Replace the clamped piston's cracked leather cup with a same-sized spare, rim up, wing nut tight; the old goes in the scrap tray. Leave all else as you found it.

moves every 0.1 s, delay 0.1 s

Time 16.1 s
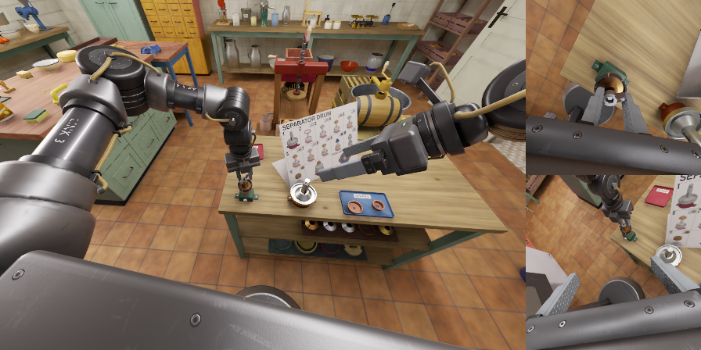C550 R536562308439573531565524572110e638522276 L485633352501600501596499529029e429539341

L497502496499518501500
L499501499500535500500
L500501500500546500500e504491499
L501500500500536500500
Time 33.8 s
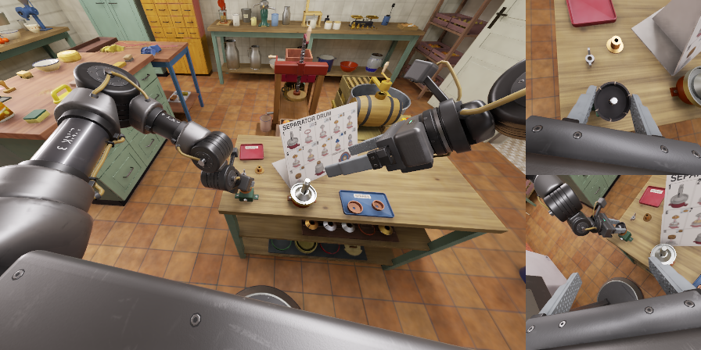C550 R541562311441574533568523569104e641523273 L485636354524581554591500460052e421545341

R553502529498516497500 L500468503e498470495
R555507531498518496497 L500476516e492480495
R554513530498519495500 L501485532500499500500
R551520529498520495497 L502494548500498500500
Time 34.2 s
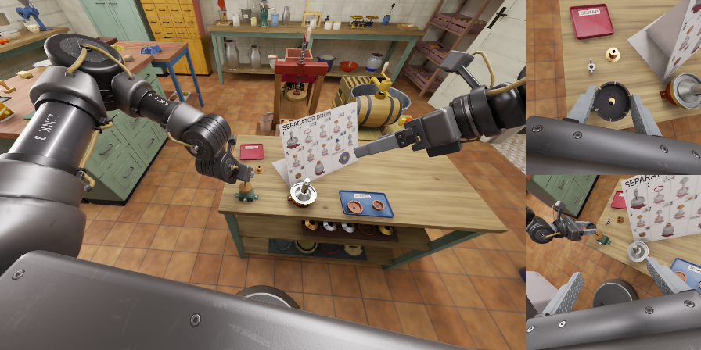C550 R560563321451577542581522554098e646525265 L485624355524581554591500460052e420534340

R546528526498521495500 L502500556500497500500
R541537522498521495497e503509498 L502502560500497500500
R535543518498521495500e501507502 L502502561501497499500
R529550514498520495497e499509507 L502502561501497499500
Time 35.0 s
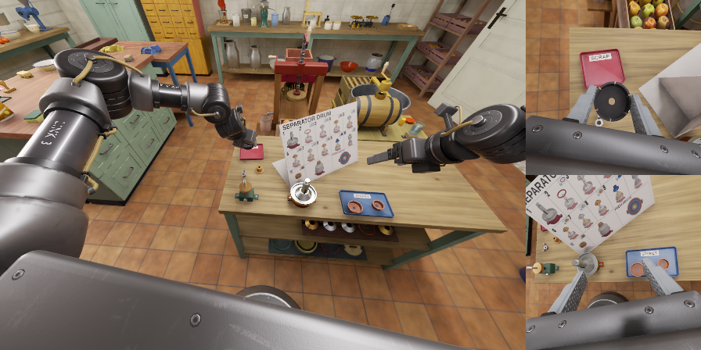C550 R588593335487584553599513505086e648535268 L487624398520581555594500466052e421541341

R507560502499516496500e485518528 L502533547501497500500
R507560501498516496497e484526529 L501546534500497500500
R506560501498516497500e482529530 L501551525501497500500
R507561501498516496497 L501551516501498500500
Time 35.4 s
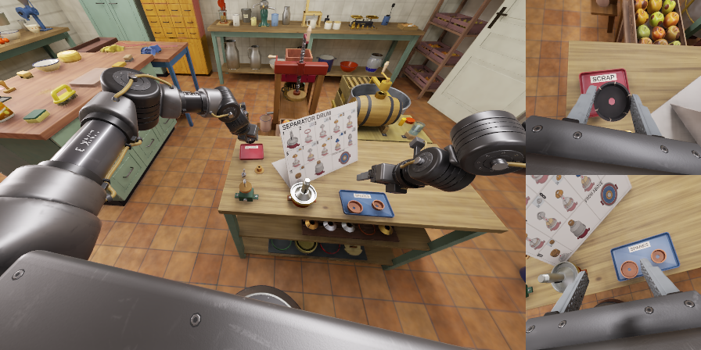C550 R591616336503585553598508483080e643542278 L488635416518581556595500470052e432551343

R507560501499516496500 L500545510
R507555501499515496497 L500534504
R506549500499514497500 L500525500
R504537500499510498500 L500514499
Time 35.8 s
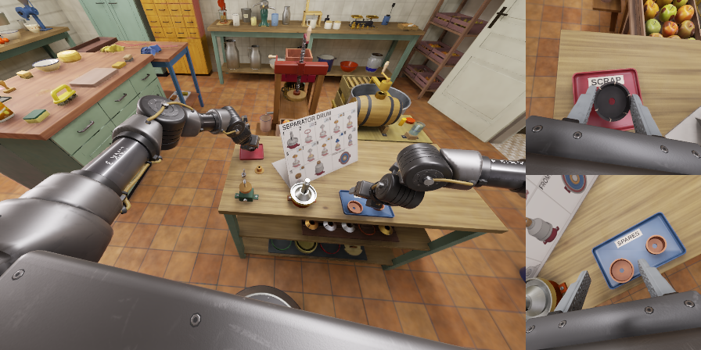C550 R593639337517586549593503462074e635555288 L488652421517581556596500471052e440564342

R502526499499507499500
R501512500
hold
R500500500
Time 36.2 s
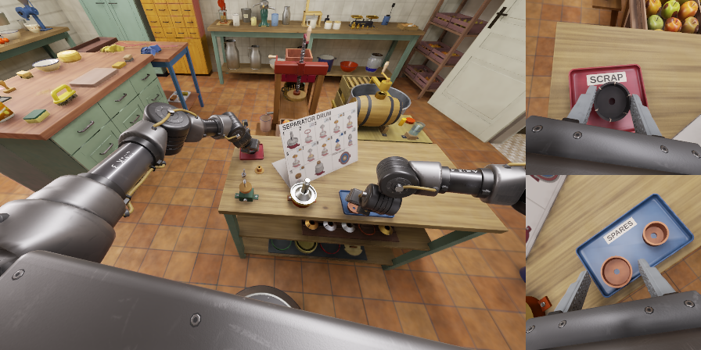C550 R595650337524586545588500453074e631563291 L488655421517581557596500471052e441567341

hold
hold
R501504501500500500497
R502509501 L500500500
R502514502 L500503500
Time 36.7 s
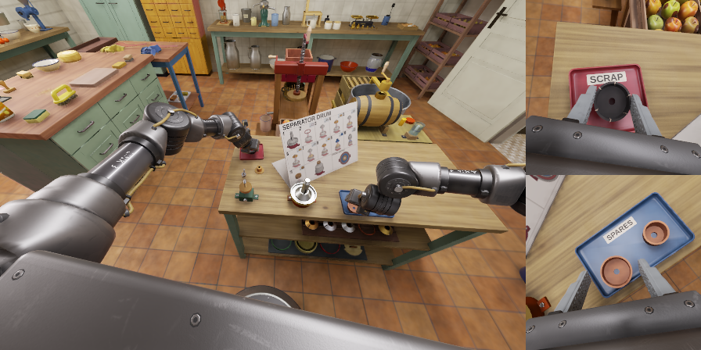C550 R595651337524586545588500453074e631563291 L488655421517581557596500471052e441567342

R502517502500500500497 L500506500
R502516502 L500508500
R502513502 L500507500
R501508501 L500505499
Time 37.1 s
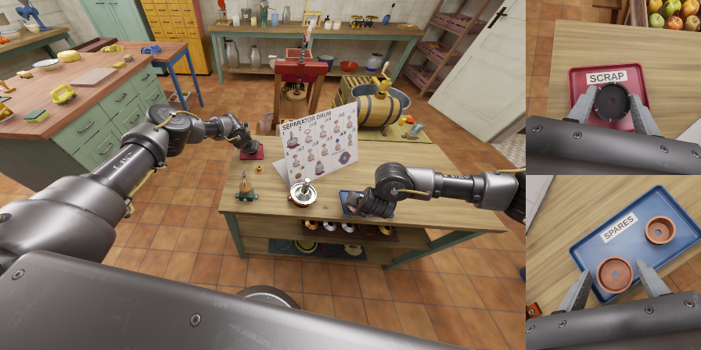C550 R595657338524586545588500453068e631567290 L488657421517581557596500472052e441569341

hold
L500500500
R500500499500500500497 L500500500500499500513
R500500499500500500496e498496502
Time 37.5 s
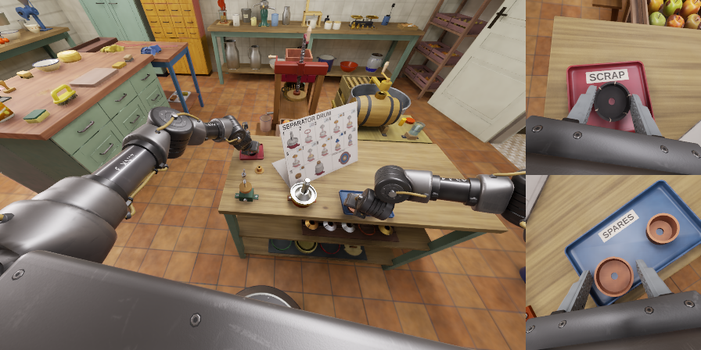C550 R596659338524586545588500453068e631569290 L488659421517581557596500472052e442570341

Re498496502
hold
R500499500500500500497
hold
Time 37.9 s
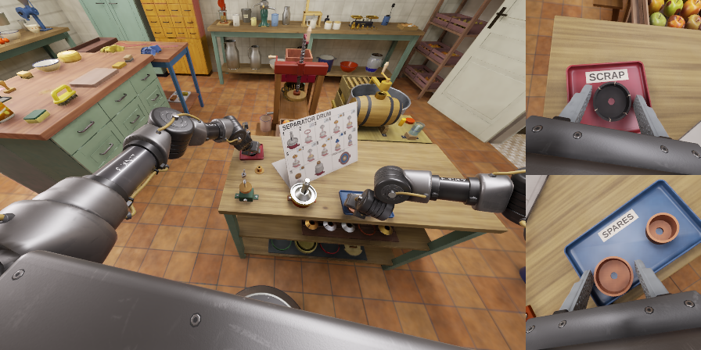C550 R596659338524586545588500453061e631568290 L489659421516581557596500472065e442570341

R500499500500500500497
R500500500
R500500500500500500497
hold
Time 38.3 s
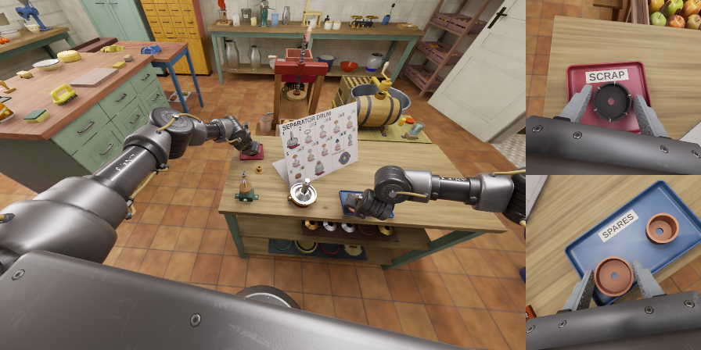C550 R596659338524586545588500453056e631568290 L489659421516581557596500472065e442570341

R500499500500500500497 L500499500
R500492500 L500492500
R499484500 L499484500500501500497
R495475498500499500500 L497470498500502500500
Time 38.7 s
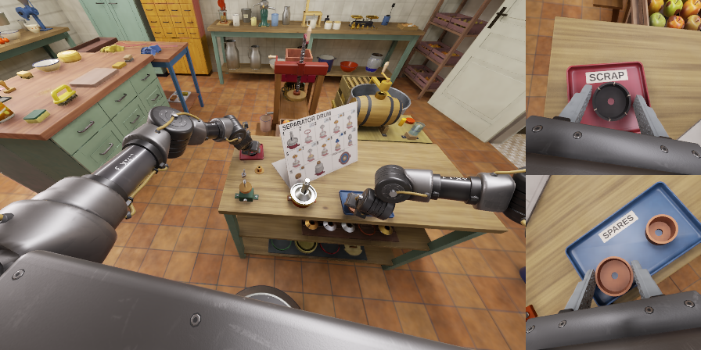C550 R596657338524586545588500453054e631567290 L488657421516581557596500472065e442570341

R489471495500498499497 L494460495499505500500
R476468491500494500496e485468517 L486453489499509500497
R464467486500491500508e472454528 L477456482499512500500
R455466482500489500500e458443533 L465470473499514500497
